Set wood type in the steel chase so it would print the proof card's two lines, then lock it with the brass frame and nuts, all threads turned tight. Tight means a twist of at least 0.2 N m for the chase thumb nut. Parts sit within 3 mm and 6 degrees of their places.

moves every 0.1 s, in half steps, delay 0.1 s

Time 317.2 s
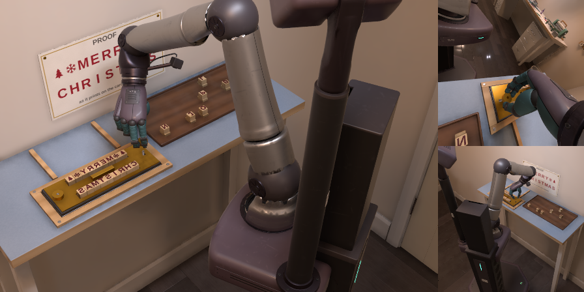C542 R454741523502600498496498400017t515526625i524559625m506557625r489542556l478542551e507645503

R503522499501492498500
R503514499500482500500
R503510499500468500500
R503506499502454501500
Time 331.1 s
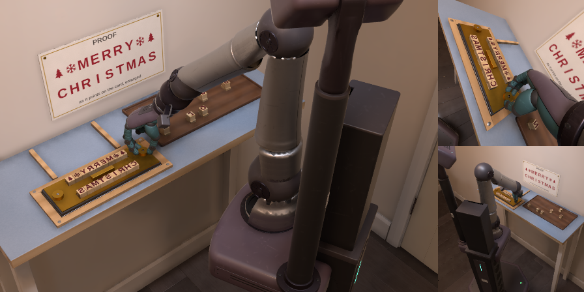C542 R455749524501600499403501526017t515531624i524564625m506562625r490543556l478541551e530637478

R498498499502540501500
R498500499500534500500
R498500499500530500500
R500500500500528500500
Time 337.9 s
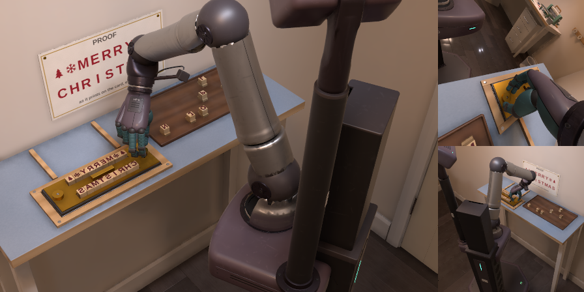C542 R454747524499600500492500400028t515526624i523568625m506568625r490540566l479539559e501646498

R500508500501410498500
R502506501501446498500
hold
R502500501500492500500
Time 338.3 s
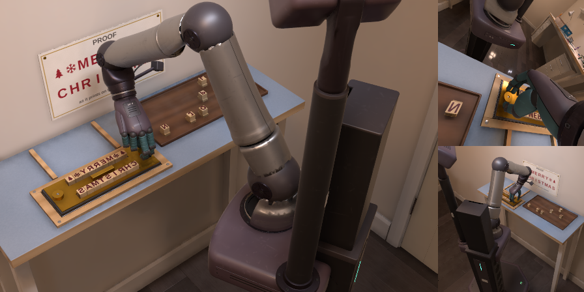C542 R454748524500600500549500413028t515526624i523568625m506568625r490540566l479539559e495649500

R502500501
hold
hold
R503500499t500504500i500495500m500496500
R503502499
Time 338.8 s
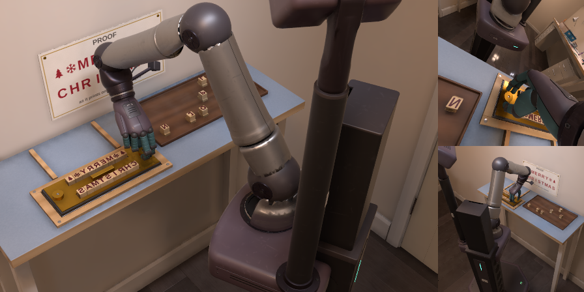C542 R455749524500600500552500415028t515526624i523568625m506568625r490540566l479539559e494649500

Ri500495500m500496501
Rt500499500i500495500m500496501
Rt500501500i500499500m499500500
R501500498500502500500t500509498i499497499m500497498r500500498l500500499
R500500500500516500500t501516496i499494498m500495497r500500497l500500497
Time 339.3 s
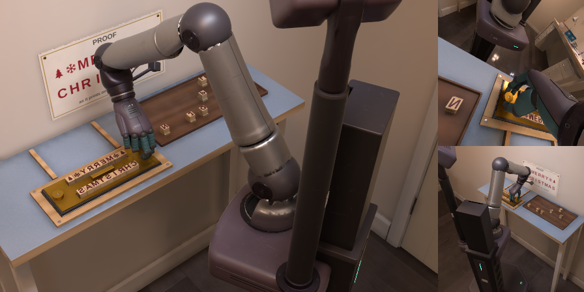C542 R455749524500600500552500415021t515527624i524563626m506564626r490540566l479539559e494649500

R503500499500536500500t501517495i499493497m500493497l501500497
R503498499500574500500t501517495i499491497m499492497r500500497e518490495
R503498499500608500500r500500497l501501498
R501498498500632500500l500500498
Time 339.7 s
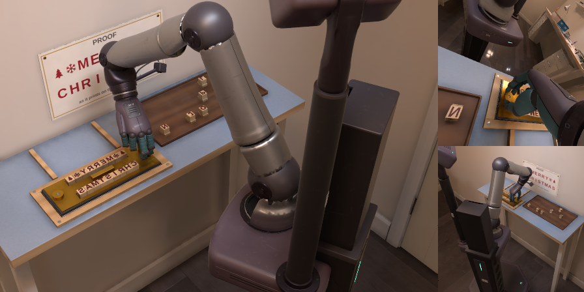C542 R455749524500600500535500406018t515530624i524562625m506564625r490540563l479539556e496649500

R501498498500642500500r500500497l500500498
R501498498500644500500t503514496i498494498m500494498l500500498
R501498498499644502500t503511497i499495499m501496499r500501497l500501498
R501498498501646503500t503513496i499494498m501495498l500501498
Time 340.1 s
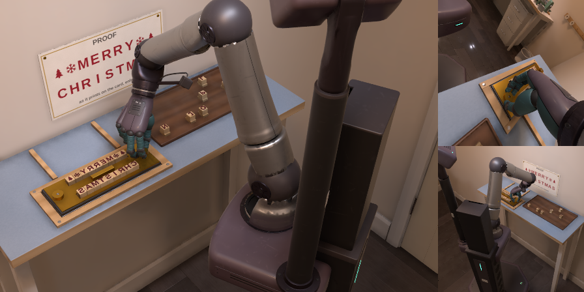C542 R455749524501600500456501410017t514530624i524562625m505563625r490540559l479539554e505644496

R503500499502644501500t502515496i499493498m500494498
R503500499500642500500t502517495i498492498m500493497r499501499l500501499
R503500499500636500500
R503500499502612501500t503517495r500501499l500501499
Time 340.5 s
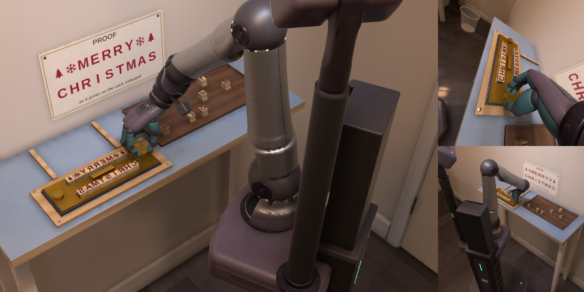C542 R455749524501600500403501475017t514530624i524561625m506563625r490541557l479541552e521638484

R503500499502586501500i498492497r500501499
R501500498503564499500
R500500500503550499500
R500498500502538501500
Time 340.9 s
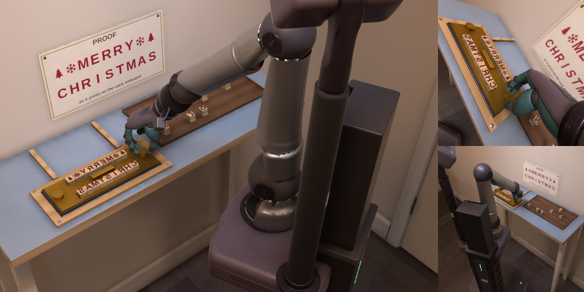C542 R455749524500600499406501534017t515531624i524563625m506564625r490542556l478542551e531637477

R500498500500530500500
R500500500500528500500t503510497i498493498m500494498r500501499
R500500500500528500500
R500500500500528500500
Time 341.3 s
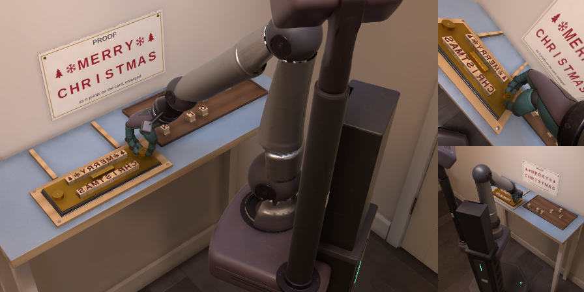C542 R455749524500600500415501553017t515531624i524563625m506564625r490542556l478542551e533637476

R500500500500530500500t503511497
R500500500500536500500t503514496i499492498m499492497
R502500501500546500500t504516495i499491497
R502498501500556500500
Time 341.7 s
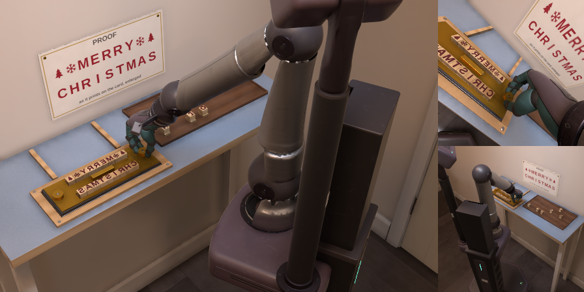C542 R455749524500600500426501567018t515531624i524562625m506564625r490543556l478542551e533637476

R502498501500574500500i498491497
R500498500500600500500
R499500502502624501500
R499500502502640501500t502513496
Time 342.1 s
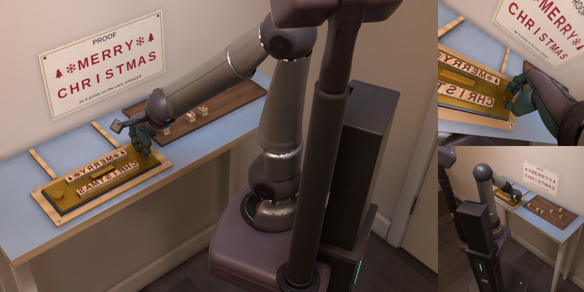C542 R455749524500600499459501591017t516531624i524562625m505563625r490543556l478542551e530637478

R502500501500646500500t502516495
R502500501500648500500
R503500499499646497500
R503500499499644497500
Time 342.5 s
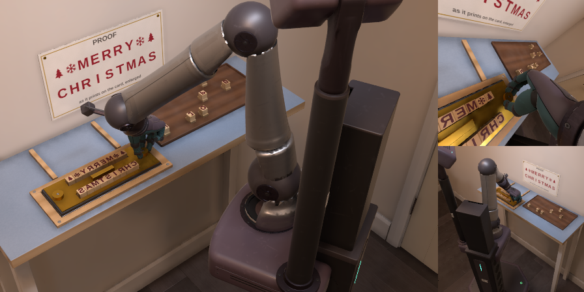C542 R455749524499600500540500592017t515530624i524562625m505562625r490543556l478542551e512640484

R503500499498626499500
R503498499498596499500
R503498499497560501500
R502500501498530499500t502511497i499494498m501496498
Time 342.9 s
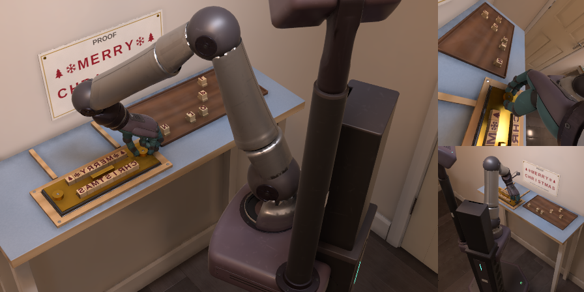C542 R455749524500600501592500539017t515530624i524562625m505562625r490543556l478542551e497645489

hold
hold
Ri498494498
R503498499
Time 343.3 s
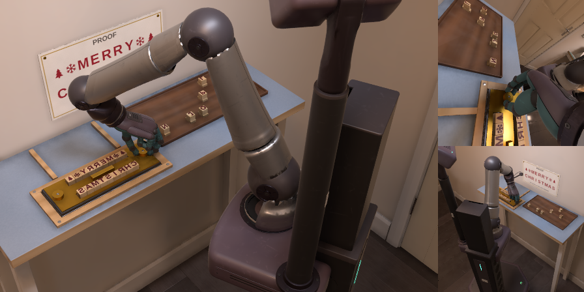C542 R455749524501600500596499526018t515530624i524562625m506563625r490543556l478542551e495646490

Rt501506499i499497499m500497499
Rt501500500i501500500m500499500
Rt500498500i501502500m500502500
Rt500497500i500504500m500504500
hold
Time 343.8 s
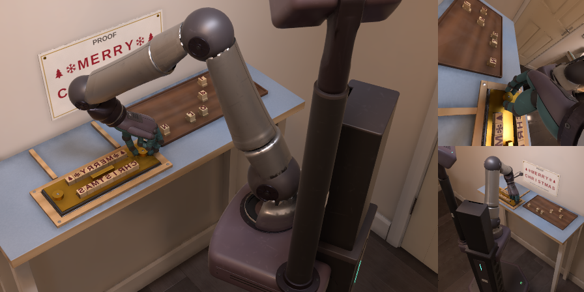C542 R455749524501600500596499526021t516528624i525563625m506564625r490543556l478542551e495646490

R502500501t500498500
Rt500499500i500502500r500499502l500499501
Rm500501500r500498506l500498505
R502498501r500499504l500499504
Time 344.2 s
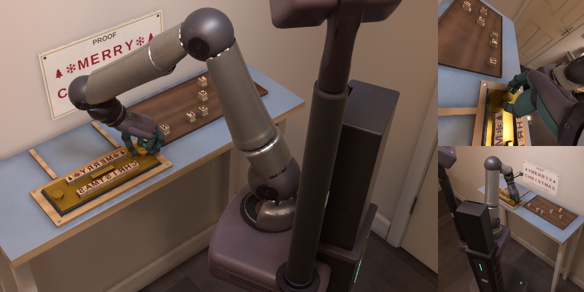C542 R455749524501600500596499526026t515526624i524567625m506567625r490543556l478541551e495646490

Rr500499506l501499506
R503494499499494502500r500499505
R503492499499482502500r500499505l501499504
R503490499501454503500r500500502
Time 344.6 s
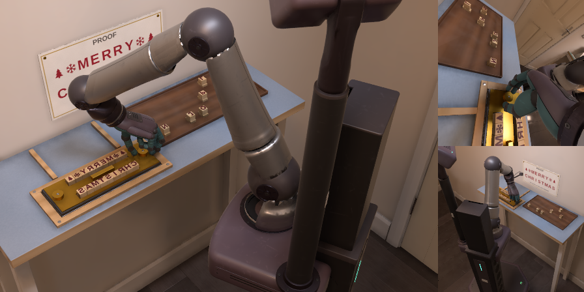C542 R455749524501600500596500527027t515526624i524568625m506568625r490540563l479539558e496646490

R502490501502416501500r500500501
R502490501502384501500
R503494499500366500500
R503496499500358500500
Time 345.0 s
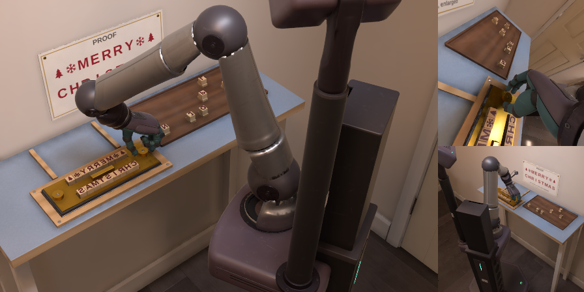C542 R455748524500600500577500564028t515526624i524568625m506568625r490540566l479539559e503643486

R503498499500356500500
R503498499502356501500
R503498499502356501500
R503498499502368501500
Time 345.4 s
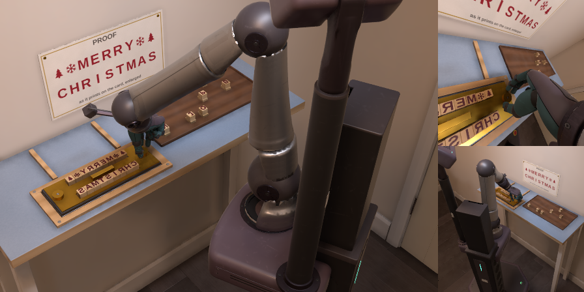C542 R454747524500600499503501600028t515526624i524568625m506568625r490540566l479539559e522638480

R503498499500392500500
R503498499499416502500
R502498501501436503500
R501498503501448503500
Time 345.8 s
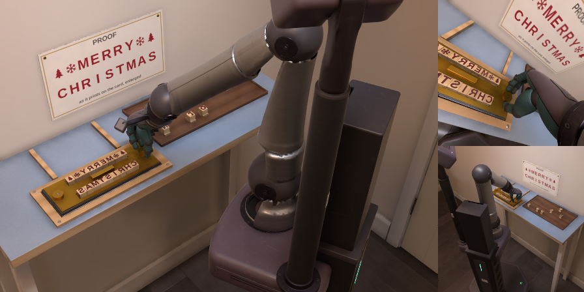C542 R455747523501600499438502579028t515526624i524568625m506568625r490540566l479539559e534637476

R501498503502458501500
R501498503502464501500
R501498503502466501500
R502500501500466500500
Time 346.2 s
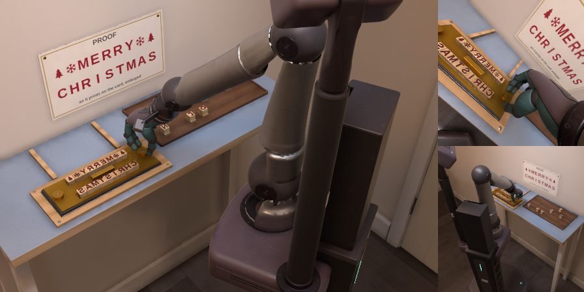C542 R455747523500600500419501559028t515526624i524568625m506568625r490540566l479539559e535637475

R502500501500464500500
R502500501500460500500
R500500500500452500500
R500498500499442502500
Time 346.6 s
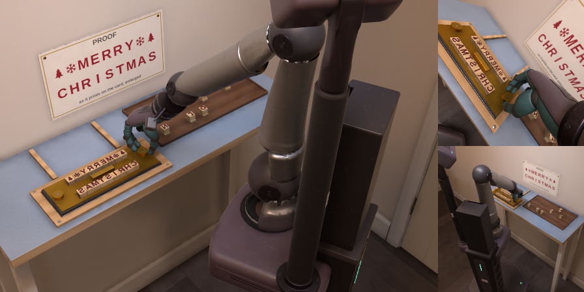C542 R455747524501600500409501541028t515526624i524568625m506568625r490540566l479539559e534637476

R498498499499426502500
R499498502501404503500
R499498502501384503500
R499498502501368503500
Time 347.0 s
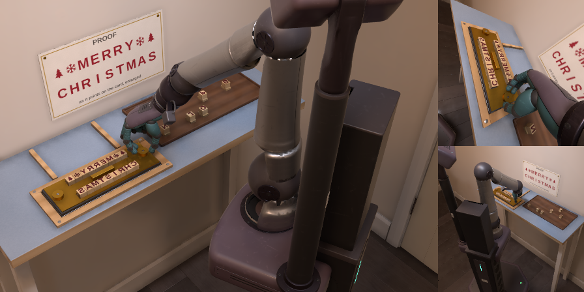C542 R455747523501600500400501501028t515526624i524568625m506568625r490540566l479539559e527637478

R502498501500358500500e383528560
R504500500498354499500
R504502500498352499500
R504502500498354499500
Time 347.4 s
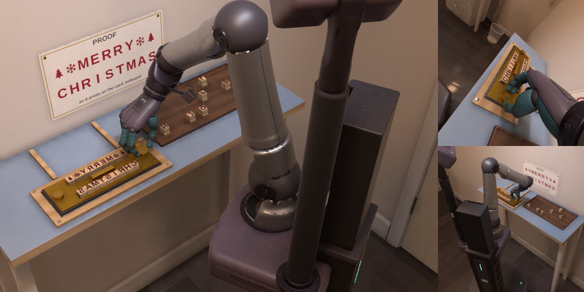C542 R454747524500600501431500428028t515526624i524568625m506568625r490540566l479539559e508641487

R504502500498354499500e423538534
R503506499499358497500
R503510499501374498500
R500510500501408498500
